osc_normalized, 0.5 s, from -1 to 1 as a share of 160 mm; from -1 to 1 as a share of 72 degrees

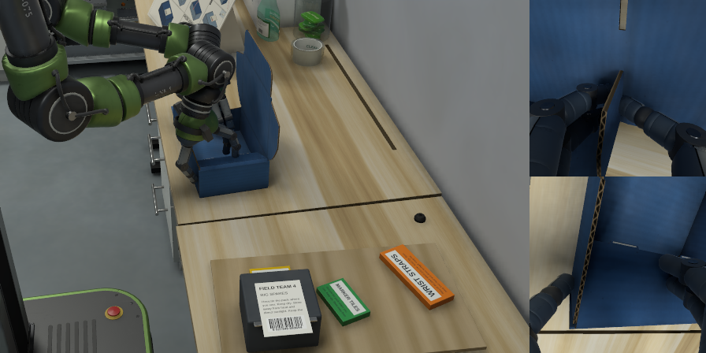R 398 1 59, 28 14 -95, 86 40 31, 81, tips 0 -49 146, 12 45 146, -12 53 146. L 460 198 17, 24 -20 -95, -2 98 -21, 0, tips 0 8 141, 12 -6 143, -12 -6 145. Base. Camera 222 -1193 922, 19 78 -60, 98 -21 3

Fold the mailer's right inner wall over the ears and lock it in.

[-0.003, -0.029, -0.080, -0.061, 0.007, 0.054, -0.22, 0.000, -0.017, -0.001, 0.000, -0.001, 0.000, 0.000, 0.008, -0.003, 0.000, 0.000, 0.000, 0.000, 0.000, 0.000, 1.00, 0.000, 0.000, 0.000, 0.000, 0.000, 0.000, 0.000, 0.000, 0.000, 0.000, 0.000, 0.000]
